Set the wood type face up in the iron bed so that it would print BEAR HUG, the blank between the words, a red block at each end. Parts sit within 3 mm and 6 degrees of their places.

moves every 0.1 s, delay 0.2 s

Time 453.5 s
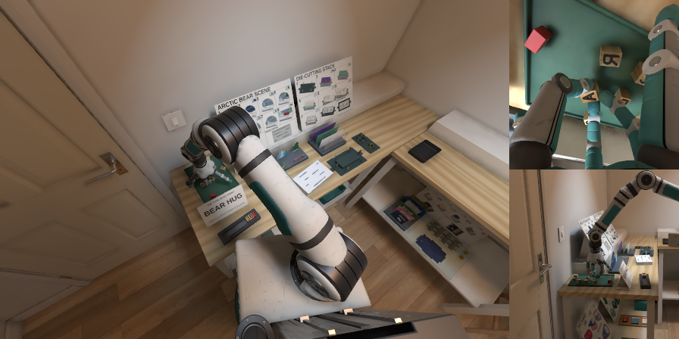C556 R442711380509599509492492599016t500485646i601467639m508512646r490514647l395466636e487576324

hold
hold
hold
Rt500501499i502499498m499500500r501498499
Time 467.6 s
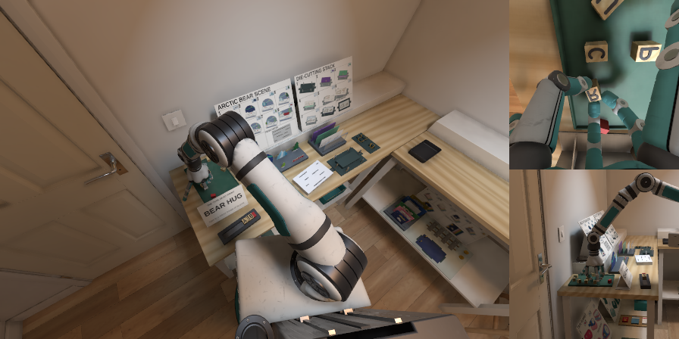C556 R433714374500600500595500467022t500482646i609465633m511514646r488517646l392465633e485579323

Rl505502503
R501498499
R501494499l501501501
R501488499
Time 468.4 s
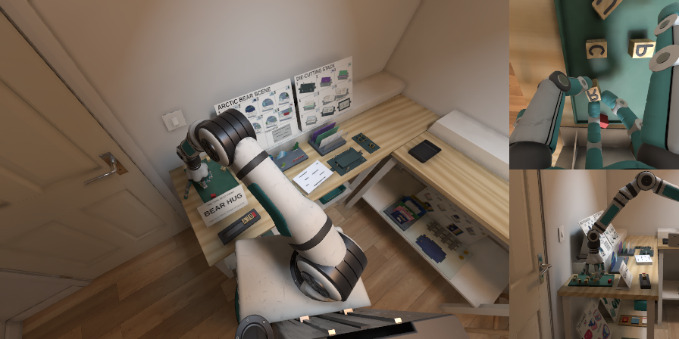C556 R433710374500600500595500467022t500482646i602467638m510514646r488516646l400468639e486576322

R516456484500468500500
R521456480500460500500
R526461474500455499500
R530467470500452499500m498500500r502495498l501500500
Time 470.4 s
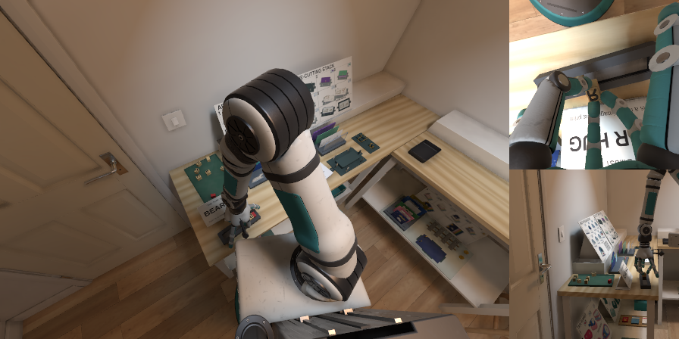C556 R482706322500600500416500555021t500482646i602467638m510514646r488516646l401468639e503546303

hold
hold
R503501500m499500500r503496499
R504502501500499500500
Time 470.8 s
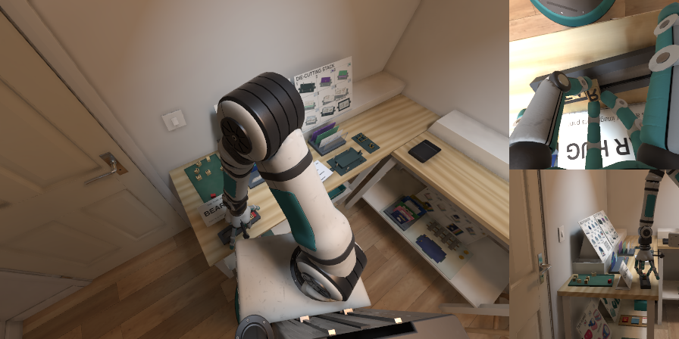C556 R482709321500600500416500554021t500482646i602467638m510514646r488516646l401468639e501547304

R503504500
R502505500
R502504500
R503503501
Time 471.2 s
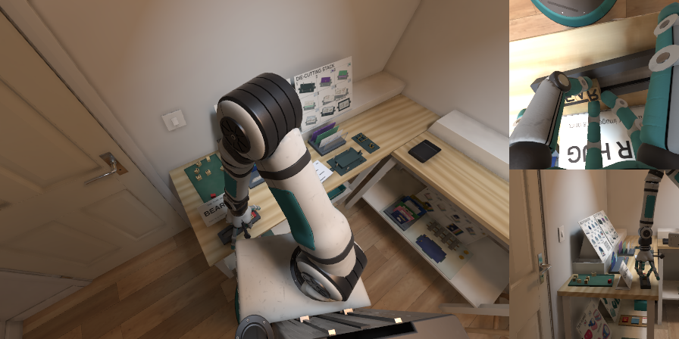C556 R483710322500600500416500554022t500482646i602467638m510515646r488516647l401468639e501548305

R503503500
R502503500
hold
hold
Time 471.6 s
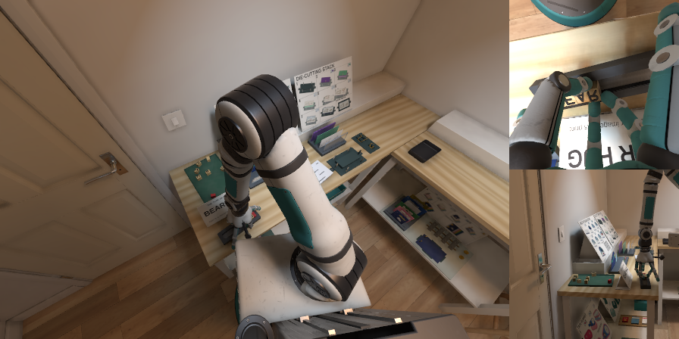C556 R484712322500600500416500554022t500482646i602467638m510515646r488517647l401468639e500549307

hold
Rt500501500m500499500r501497499
Rt500500499m500499500r500499500
Rt500499500m500501500r500501500
R501499499m500501500r499501500
Rt500499500m501502500
Rt500498500r499501500
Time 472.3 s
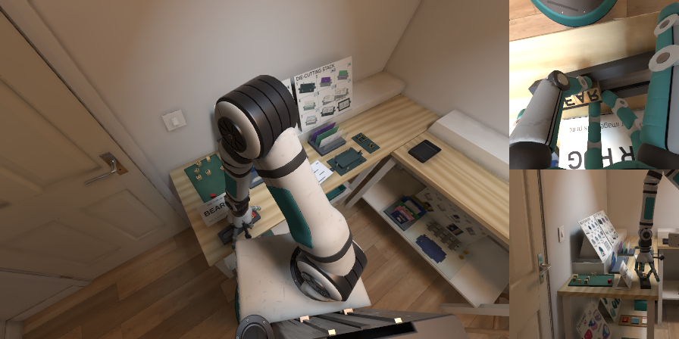C556 R484712322500600500416500554023t500481646i602467638m511515647r488518648l401468639e500550307

Rt500495500i501500499m503504500r497504500l499500499
Rt500492500i506498496m505507500r495506499l493498495
Rt500489500i508497493m507509500r494508499l492497495
Rt500488500i508497493m508510500r493508499l493498495
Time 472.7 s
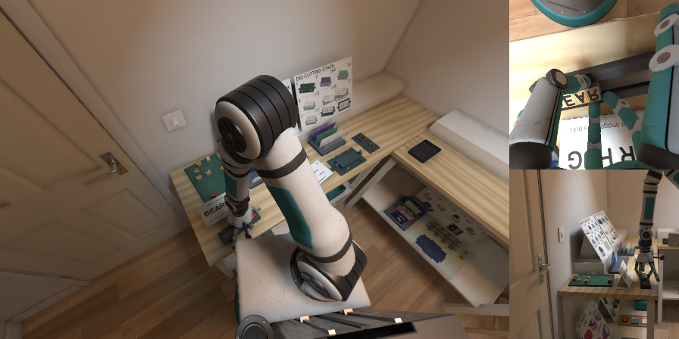C556 R484712322500600500416500554029t500478646i602467638m512518647r486520647l401468639e500550307

Rt500488500i506498495m508510500r493509500l494498495
Rt500488500i504499497m508510500r493509500l494498495
Rt500489500m507510500r493510500l495498496
Rt500489500i501500499m507510500r493510500
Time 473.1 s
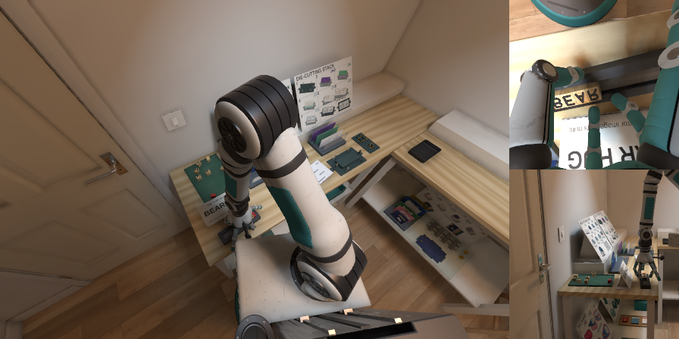C556 R484712322500600500416500554056t500464646i611464631m521528647r479529646l392465633e500550307

Rt500489500m507510500r493510500l499500499
Rt500488500m507510500r493510500
Rt500488500i502499498m507510500r493510500
Rt500488500m507510500r493510500
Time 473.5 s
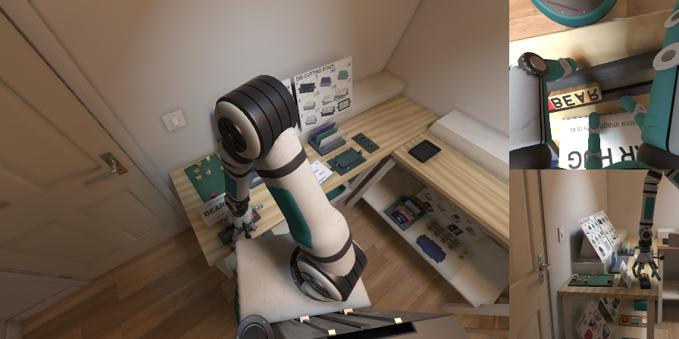C556 R484712322500600500416500554084t500450646i611464631m529540647r471540647l388463629e500550307

Rt500489500m507510500r493510500
Rt500489500i501500499m507510500r493510500
Rt500491500m506508500r494508500
hold
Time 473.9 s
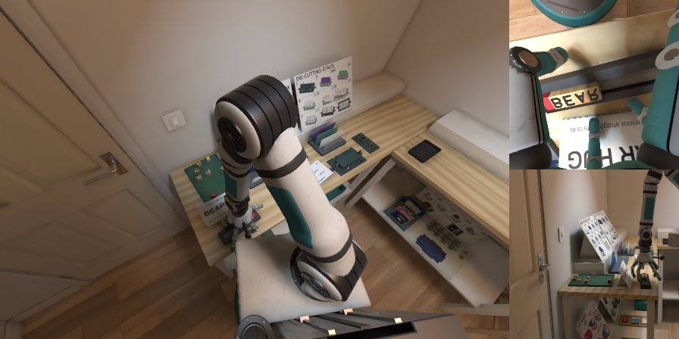C556 R484712322500600500416500554112t500436647i613463629m537551647r463552647l387464629e500550307

hold
hold
hold
hold
hold
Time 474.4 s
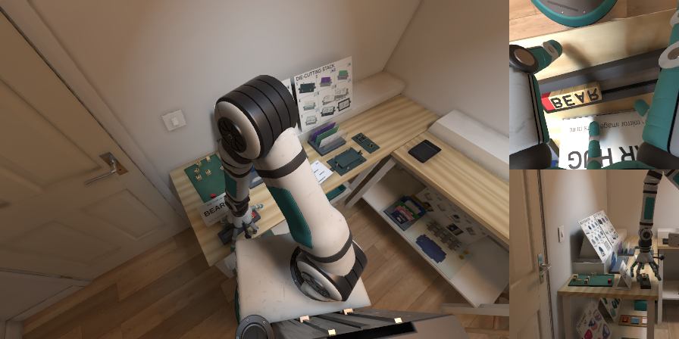C556 R484712322500600500416500554127t500429647i613463629m542558647r458558647l387464629e500550307

R501498500
R501496500
R501493499
R501490499
R501487499
R500484502500502500500
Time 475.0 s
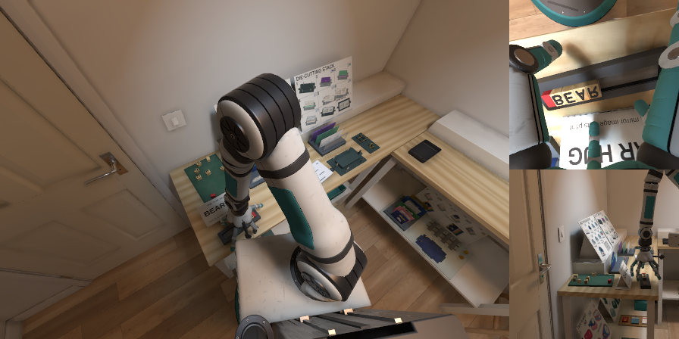C556 R484710322500600500416500554127t500429647i613463629m542558647r458558647l387464629e501549306

R499480505500504500500
R496475509500506500500
R494472512500507500500
R492471516500509500500
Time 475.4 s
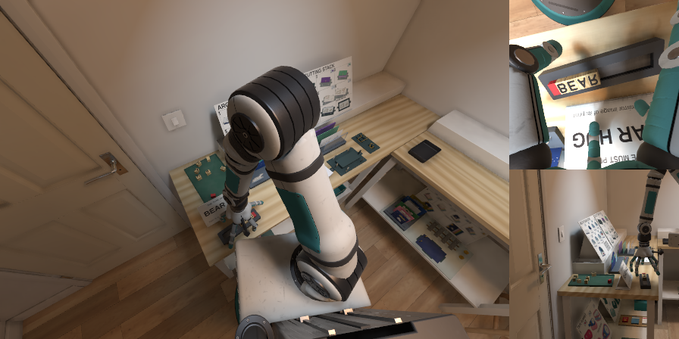C556 R483703324500600500418500557127t500429647i613463629m542558647r458558647l387464629e505544302

R490471520501511500500
R488472523501513500500
R487474525501514500500
R486478528500514500500
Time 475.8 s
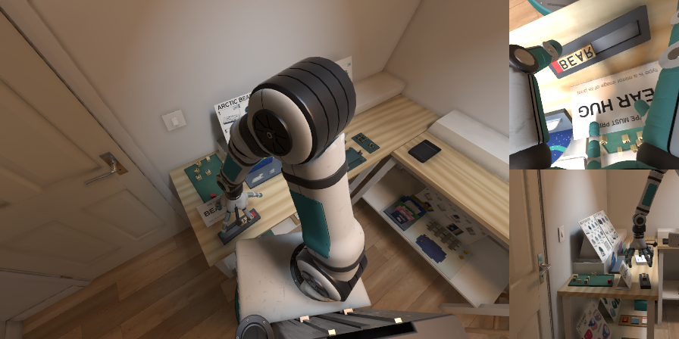C556 R479690332500600501427499568127t500428647i613463629m542558647r458558647l387464629e513539297

R484482530500515500500
R482488532501516500500
R481492534501516500500
R481497535501516500500
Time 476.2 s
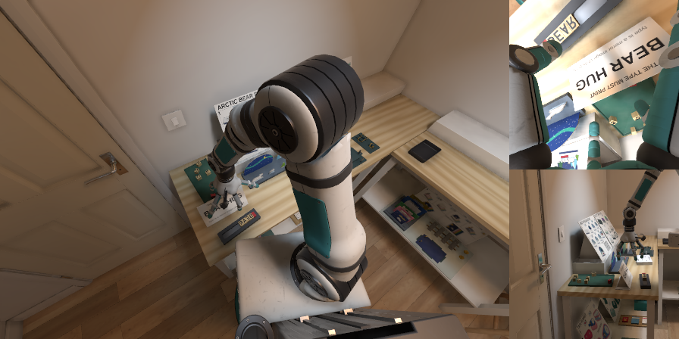C556 R472682344500600501444499583127t500428647i613463629m542558647r458558647l387464629e514538297

R481501535501516501500
R480506535501516501500
R480509536501516500500
R479512537501516500500
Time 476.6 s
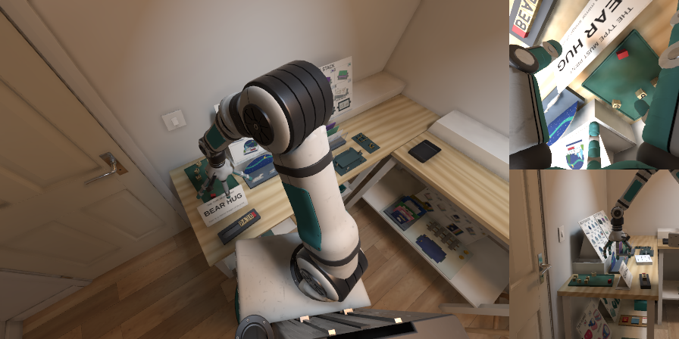C556 R464681359500600502465498594127t500428647i613463629m542558647r458558647l387464629e510543304

R479515536501516500500
R480518535501516500500
R481520535502515501500
R481521534502514501500
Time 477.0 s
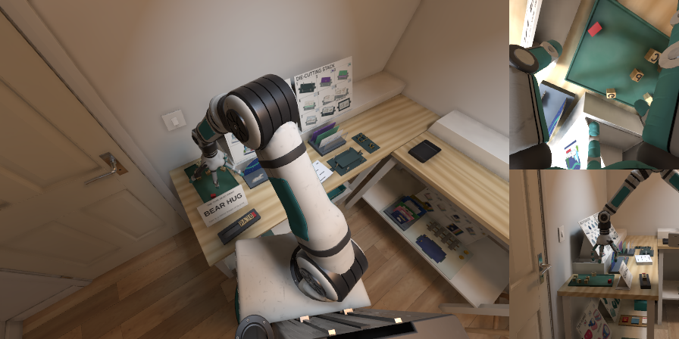C556 R454688375502600502489498599127t500428647i613463629m542558647r458558647l387464629e502554315

R481522532501514500500
R483522531501513500500
R484522529501512500500
R486520527501511501500
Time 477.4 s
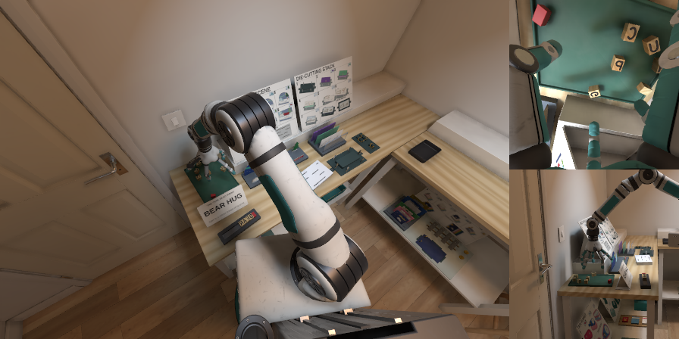C556 R446697390503600502511497599127t500428647i613463629m542558647r458558647l387464629e495568325

R487518524501510501500
R489515519501508500500
R492512515501506500500
R495508510
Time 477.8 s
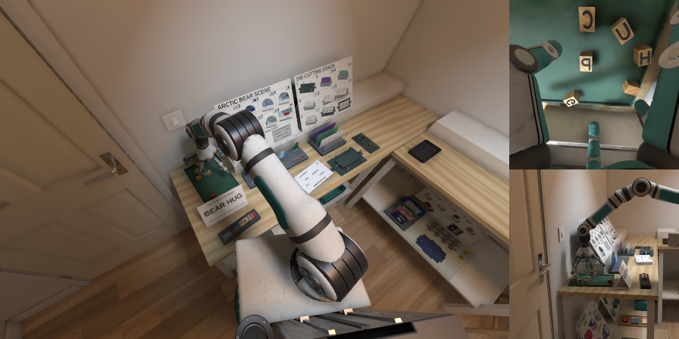C556 R440705400503600502525497597127t500428647i613463629m542558647r458558647l387464629e491585332

R499503504501502501500
R500499500
hold
hold
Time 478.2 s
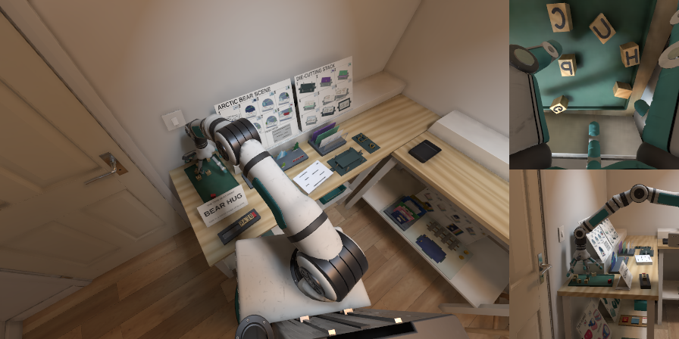C556 R438709405503600503532496595127t500428647i613463629m542558647r458558647l387464629e489593334

R501502499
R501505499
R501508499
R501508499
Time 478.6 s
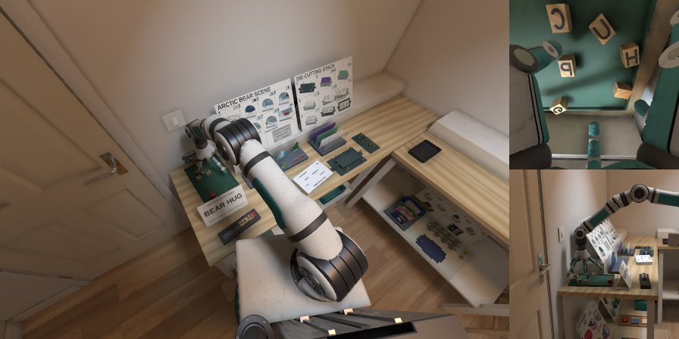C556 R437710405503600503532496595127t500428647i613463629m542558647r458558647l387464629e489593334

R501507499
R501505499
hold
hold
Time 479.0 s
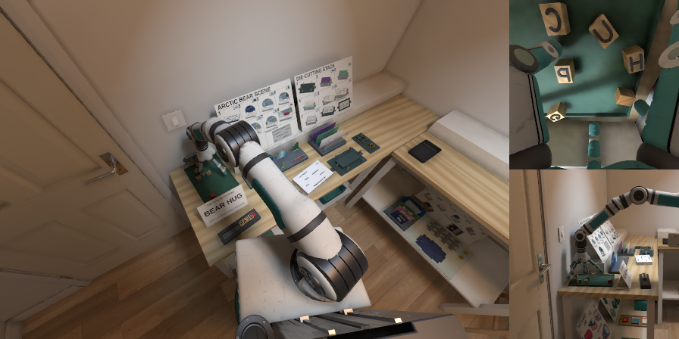C556 R437714405503600503531496595127t500428647i613463629m542558647r458558647l387464629e489595335

hold
R501499499
Rt500504500m499499500r501499500
Rt500508500m497496500r503496500
R502499497t500511500m495493500r505493500
R503499495t500510500m494492500r506491500
R504499493m494492500r506491500
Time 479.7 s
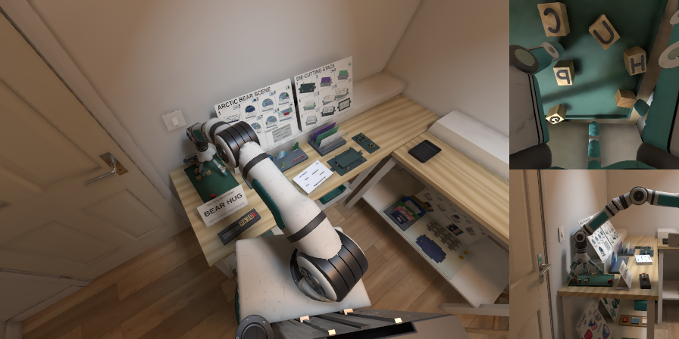C556 R437715405503600503531496595124t500432647i613463629m541557647r459557647l387464629e489596335

R505499492t500504500m497496500r503496500
R504499492m497496500r503497500
R504499492t500496500i498501502r502497500l502500502
R504499492t500500501i499500500m499499500r501499500l500499500
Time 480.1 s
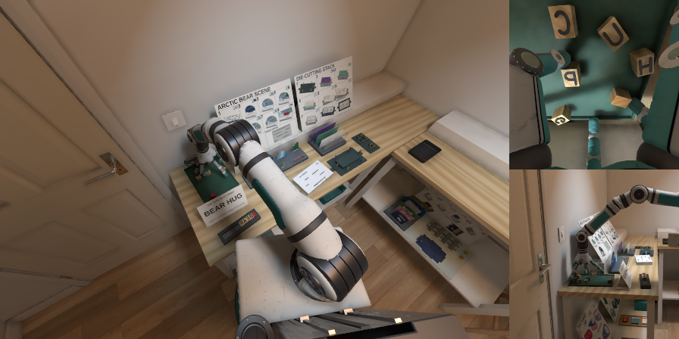C556 R439715402503600503531496595102t500442647i613463629m535548647r465548647l387464629e489593334

R504498493t500502500m499499500r501499500l500500501
R504498494t500507500i497501503m498498500r501498500l504501503
R503498495t500500499i502500499m500499500r500499500l500501500
R503499495t500499500r499500500l499500499
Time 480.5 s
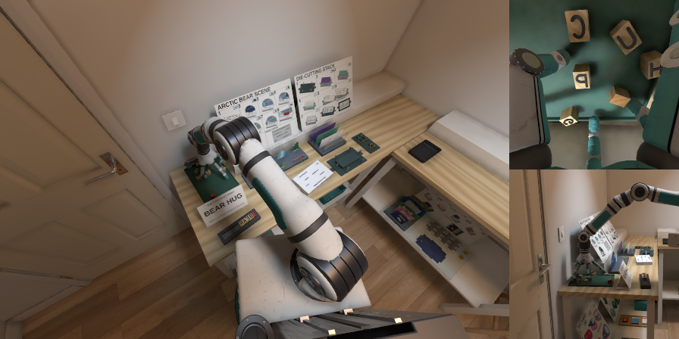C556 R440715399503600503531496595100t500441647i611464630m534546647r467546647l387463629e489590333

Rt500498500m501501500r499501500l498499498
Rr500501500l498499498
Rl496499496
Rl496499496
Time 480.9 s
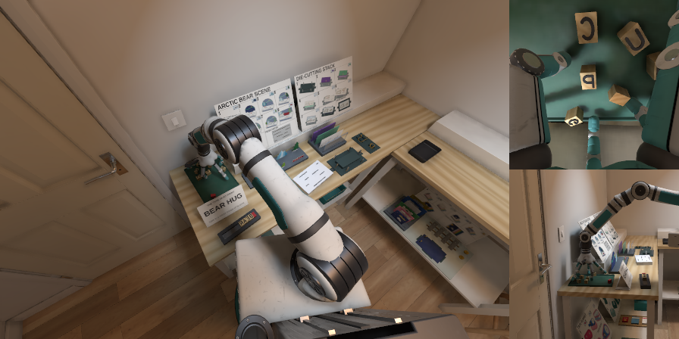C556 R440715398503600503531496595098t500443647i613464629m533545647r466546647l391465632e489589333

R501498499t500502500m499499500r501499500
R500492501t500505500m497496500r503496500
R499486503t500508500m495493500r505493500
R500482504t500511500m493491500r506491500
R500484504500499500500t500511500m493490500r507490500
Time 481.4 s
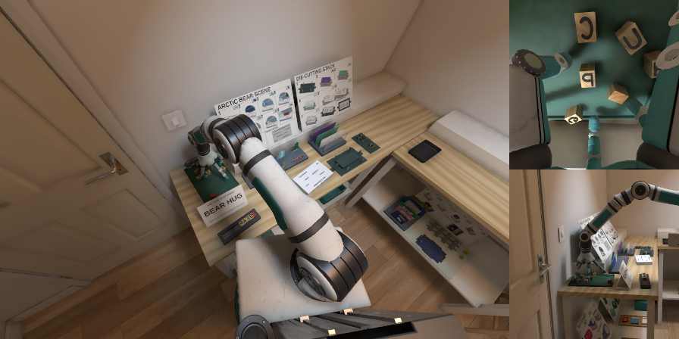C556 R440713398503600503531496595094t500446647i613464629m532544647r468544647l391465633e489589333

R499490504500497500500t500512500m493490500r507490500
R499496505499496500500t500511500m493490500r507490500
R499499506499495501500t500512500m493490500r507490500
R499500506499495501500t500506500m497496500r503496500
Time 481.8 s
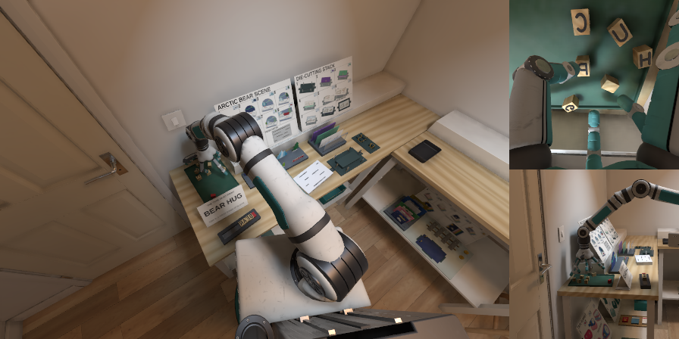C556 R439708401503600503529496596066t500459647i613464629m524533647r476533647l391465633e490587333

R499500505499495501500t500505499i498500502m497496499r503496499l498499498
R498499505499496501500t500501500i499500500r501499500l496499497
R499499504500496501500t500504500m497496500r503496500
R500499504500496501500t500503499i500499500m498498499r502498499l497499497
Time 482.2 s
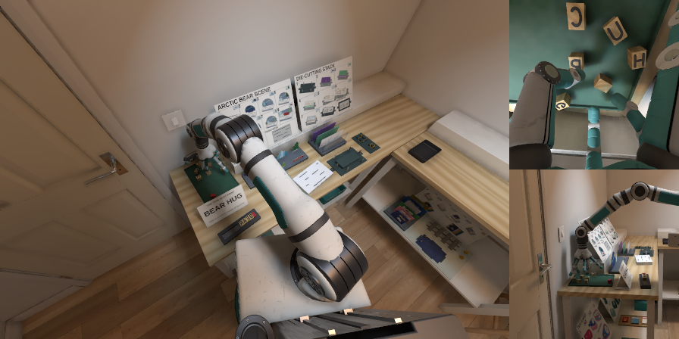C556 R438708403501600501522498598049t500468646i613464630m519526647r481527647l391465633e490590334

R500499504499497501500t500501500i502499499m500500501r501499500l498499498
R500499503499497501500t500501500m499500500r500499500
R500499502t500503499i498501502m498498499r502497499l502501502
R500499501500498500500t500501500i500501500m499499500r500499500l501500500
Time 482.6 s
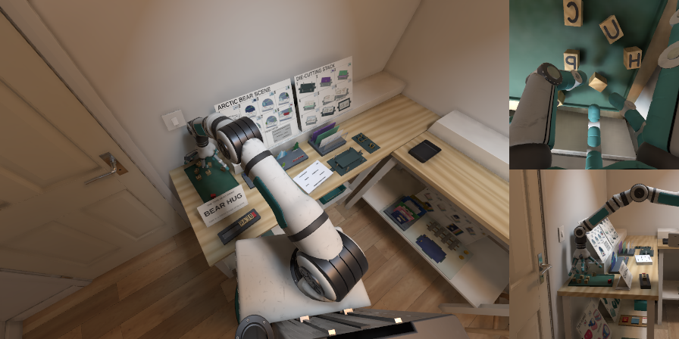C556 R438708405500600500517500599044t500471646i613463629m518524646r483524646l387463629e490592335

R500499501t500501500m499498500r501499500
Rt500502499i496501503m499498499r501498499l503501503
Rt500499500i501499499m500499500r500500501l498499499
hold
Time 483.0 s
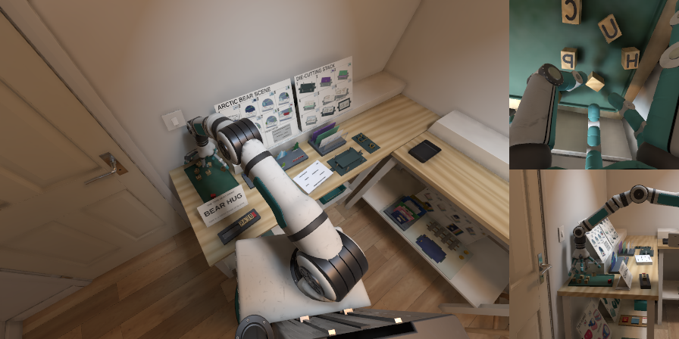C556 R437709406500600500514500599041t500472646i612464630m516523646r483523646l389464630e490594336

Rt500498501m501501501
hold
R501500500m499499501r502498500l499500499
R501506500t500504500m497496500r504495499
R501512499t500507501m495493500r506493500
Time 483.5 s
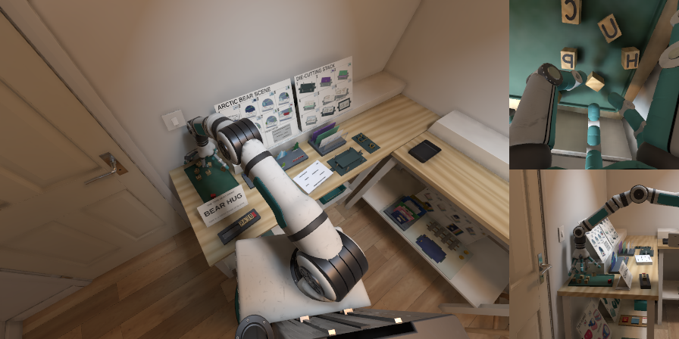C556 R437709406500600500514500599041t500471646i613463629m517523647r483523647l389463630e490594336

R501512499t500510500m494491499r505493499
R501508499m497495500r503496500
R501503499t500505500m497495500r503495500
Rt500502499m499499499r501499499
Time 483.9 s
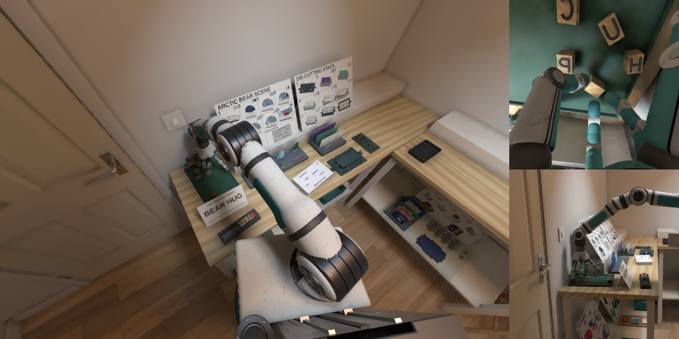C556 R437713406500600500514500599028t500478647i613463629m513517647r488517647l389464631e490597336

Rt500503498i496501504m497496497r502498498l501500500
Ri494502505l502501502
Rt500505498i494502505m496495498r502497499l503501502
Ri495502504l502501501
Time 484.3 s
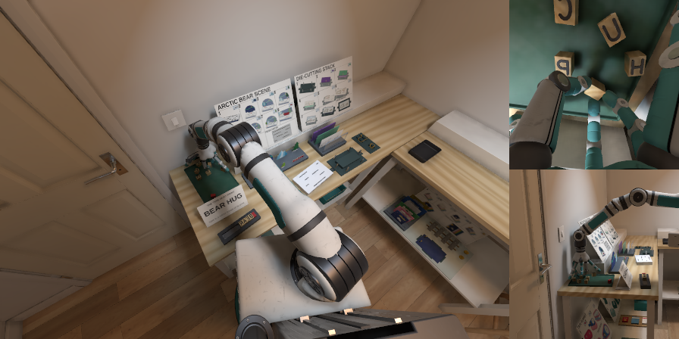C556 R437714406500600500514500599022t500481647i613463629m512516647r489514646l390464632e490598336

Ri494502505r502498500l501500501
R502498499i494502505m497495497l505502504
R502494499
R501488499i499501501m497495497r502499499l501500501
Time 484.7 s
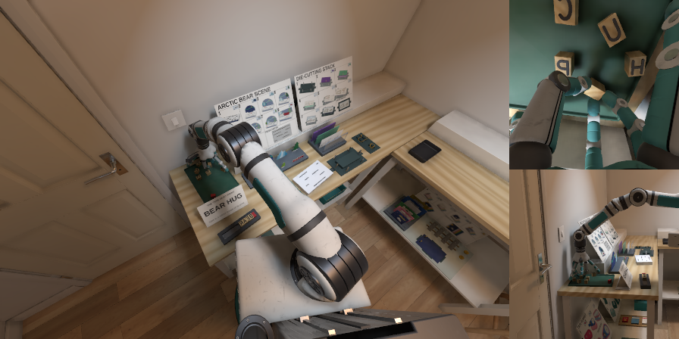C556 R437714406500600500514500599021t500481647i606466635m511516647r489514646l394465635e490598336

R500481499i501500499
R501477497500498500500l494498495
R503474488500489500500
R505471477500479500500i499500500
